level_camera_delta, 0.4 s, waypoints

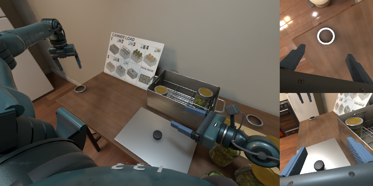R 153 354 255, -69 26 67, 70 1 71, 88. L -395 347 588, 0 100 1, 96 0 27, 89. Base. Head 33 43. Camera 520, 0 68 73, 100 0 0

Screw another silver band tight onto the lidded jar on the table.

R500500500 L500618499500496500500 B500500500 E499500
